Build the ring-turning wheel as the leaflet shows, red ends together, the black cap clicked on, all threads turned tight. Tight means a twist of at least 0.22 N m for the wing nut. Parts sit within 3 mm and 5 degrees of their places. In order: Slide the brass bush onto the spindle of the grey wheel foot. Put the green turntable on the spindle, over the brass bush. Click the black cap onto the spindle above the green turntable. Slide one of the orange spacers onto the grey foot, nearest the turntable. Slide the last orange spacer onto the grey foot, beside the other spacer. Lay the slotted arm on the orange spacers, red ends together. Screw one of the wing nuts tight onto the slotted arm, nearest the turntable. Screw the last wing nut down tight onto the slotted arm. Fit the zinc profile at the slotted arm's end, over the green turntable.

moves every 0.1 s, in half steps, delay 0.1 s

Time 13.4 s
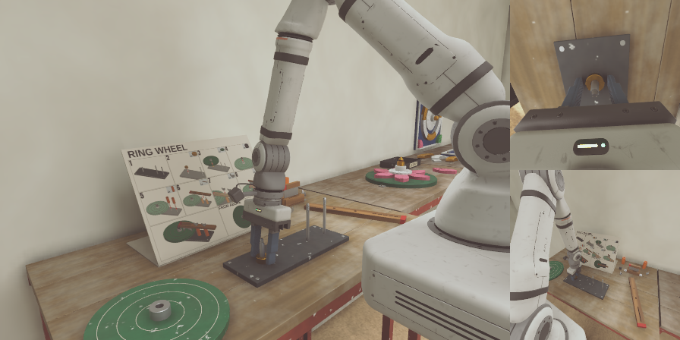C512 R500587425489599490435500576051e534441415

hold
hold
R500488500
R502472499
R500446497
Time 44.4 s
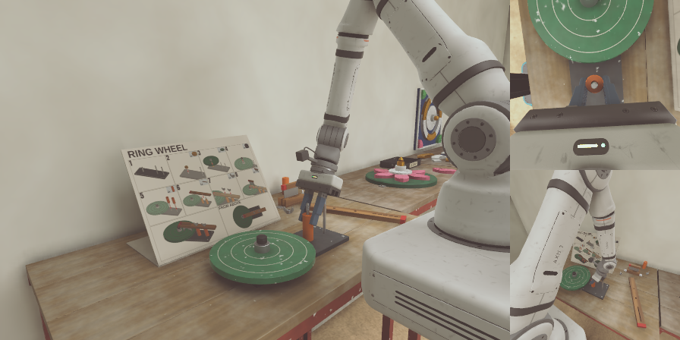C512 R530576450467590471435500576026e565436437

hold
hold
R500500500
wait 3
R500500500500500500522
hold
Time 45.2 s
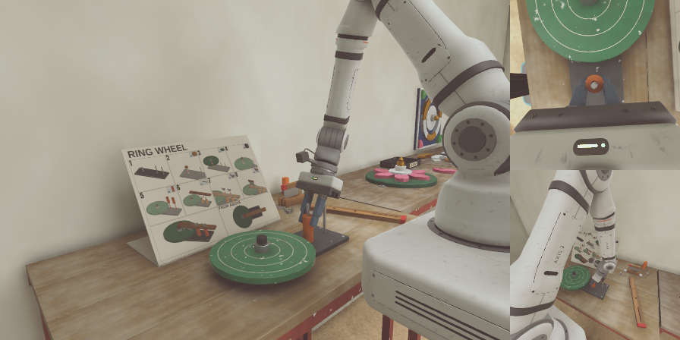C512 R530576450467590471435500576026e565437438

hold
hold
hold
hold
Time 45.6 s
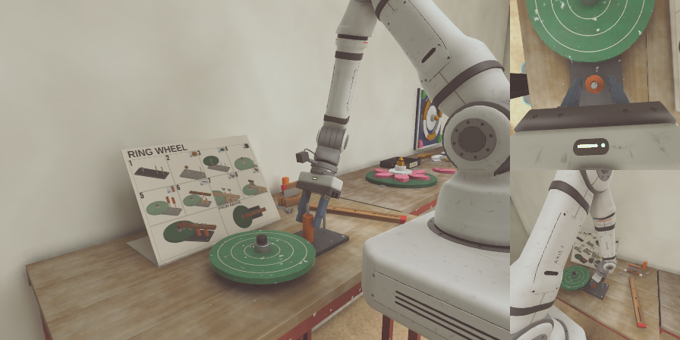C512 R530576450467590471435500576048e565437438

R500492500
R500478500
R500454500
R500424500
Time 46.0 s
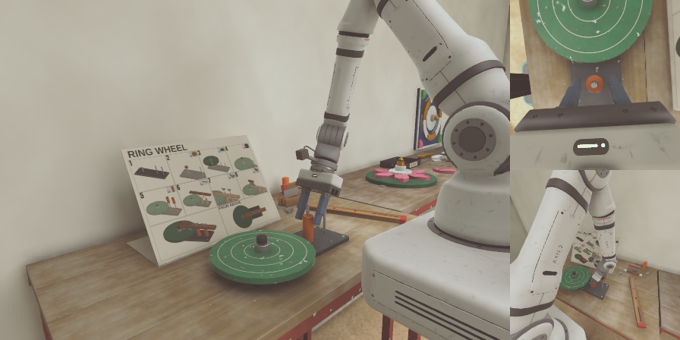C512 R530572451467590471435500576048e566434434

R500408517500504500500
R499420557499512498500
R496446598499522498500
R493476625500532497500
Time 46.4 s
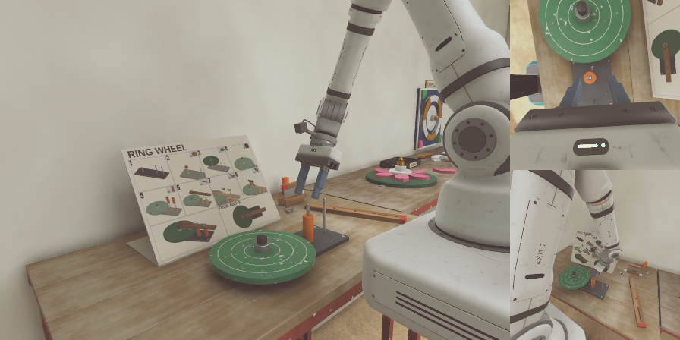C512 R530556461465590474441501581048e572428427

R495494634503538498500
R497500637503542498500
R497502637500542497500
R497502637500542497500
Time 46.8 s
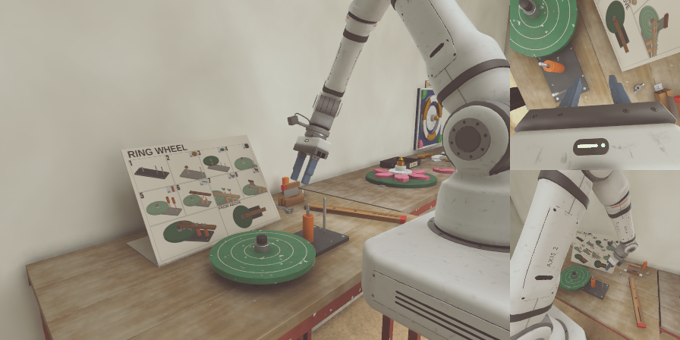C512 R529556488461591485465501594048e573434437

R497502637502542496500
R498500639502542496500
R498502639502542496500
R500504638502542496500
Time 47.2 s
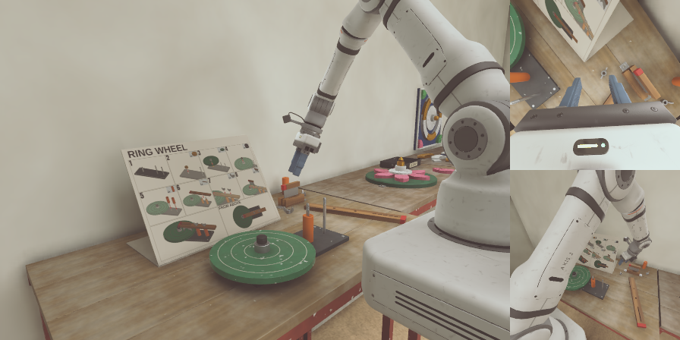C512 R529556516462592497494501600048e573443449

R499506636502542496500
R499510636500542497500
R499516636500544497500
R499524636500544497500
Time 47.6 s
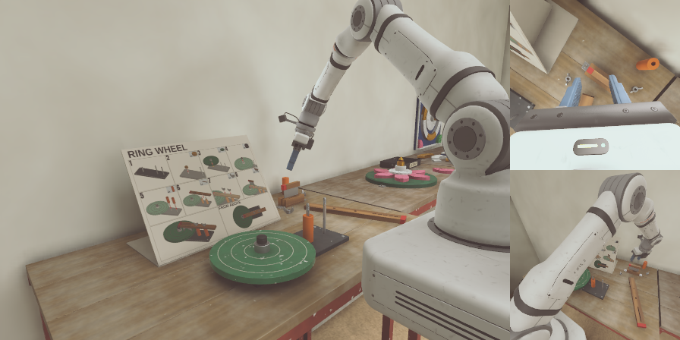C512 R529558543465593507523501597048e571457461

R497530627500542497500
R498534612500540497500
R499534589500536497500
R500528562502526499500
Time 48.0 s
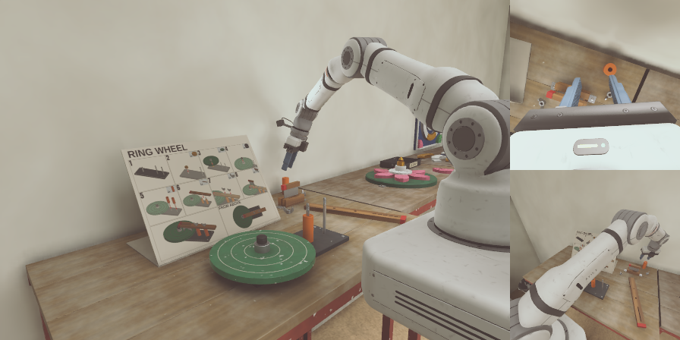C512 R529564566470594516549501587048e569478472

R499520537502516499500
R498508518
hold
hold
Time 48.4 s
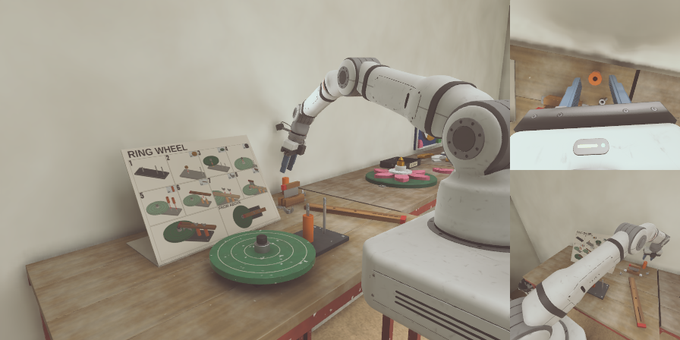C512 R529566571472594518556500583048e568484474

hold
R500514500501502502500
R500528500
R500542500
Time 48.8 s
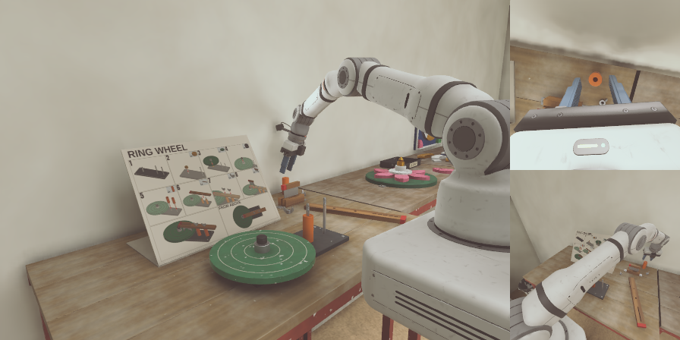C512 R529569571471594519556500583048e568485474

R498544501
R497538500
R498528501
R499524498
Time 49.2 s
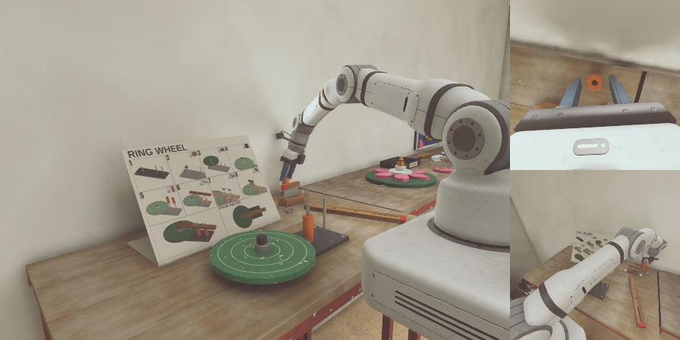C512 R529577571471594519556500583048e568490475

R500520500
R500512500
R500504500
hold
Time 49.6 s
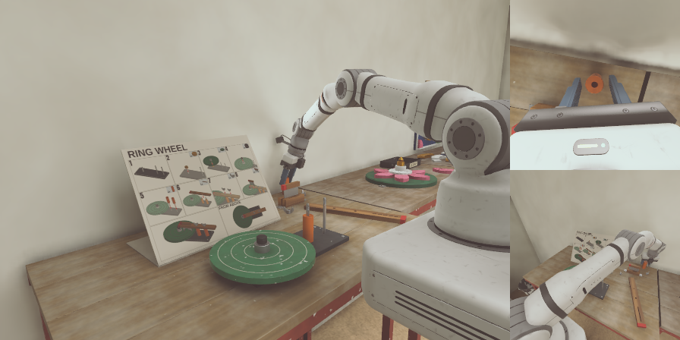C512 R529579571471594519556500583048e568491476

hold
R500500500500500500460
R500500500500500500460
R500500500500500500460
R500498500500500500460
R500498500500500500465
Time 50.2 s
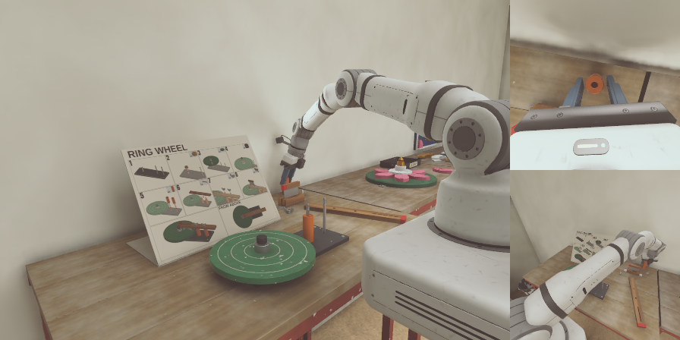C512 R528580571471594519556500583031e568492476

hold
hold
hold
R502490499
R500474497
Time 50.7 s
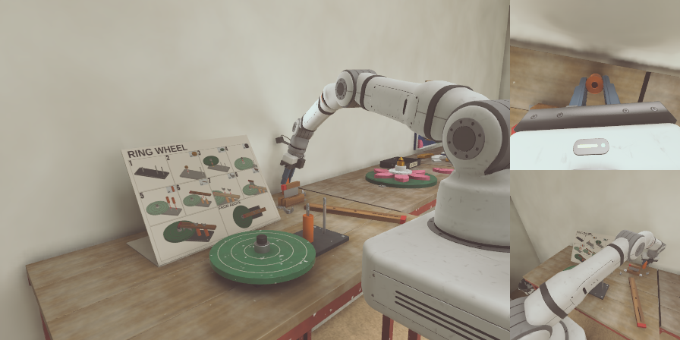C512 R528579571471594519556500583025e568491476

R501450484500496500500
R504432460500488500500
R508422433500478500500
R513420407500468500500
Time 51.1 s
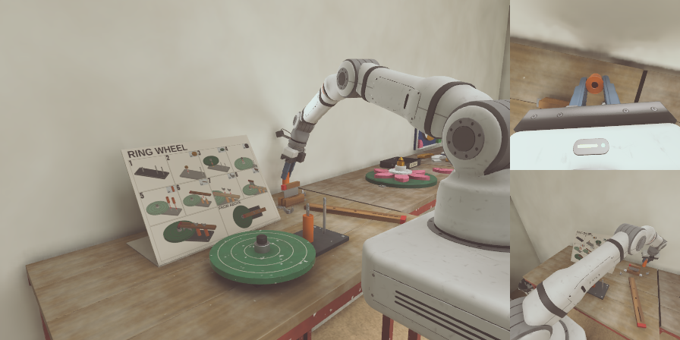C512 R529569566470594518552500586025e569476471

R515424394500462500500
R516424388499460498500
R515426386499458498500
R514430385497458500500
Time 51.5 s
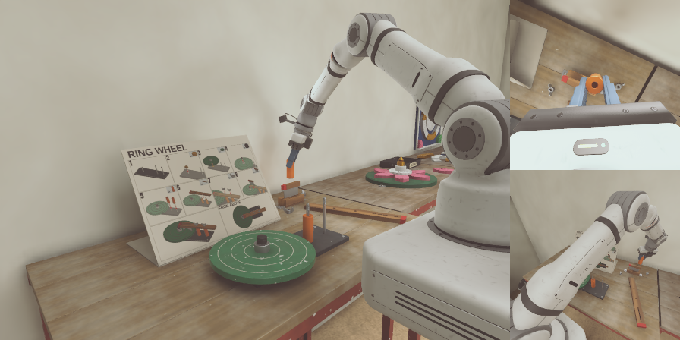C512 R532554545467594510528499596025e573453458

R514436382498458501500
R516444378500458500500
R518454374500458500500
R518466370499458498500
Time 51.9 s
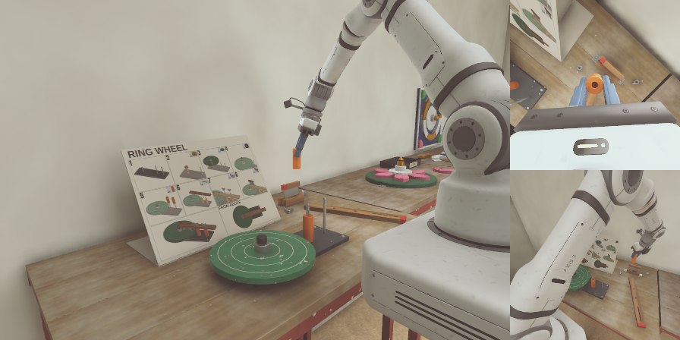C512 R535542522465594501500499600025e576437442

R518478370497458500500
R518492367497458500500
R520502366499460498500
R520510366499460498500
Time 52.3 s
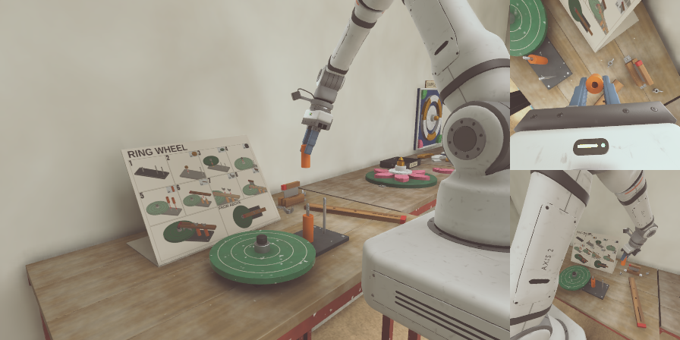C512 R538538495467594491472499596025e579426427

R519516368499458498500
R518520374498458501500
R516526395498462501500
R512536427499468498500
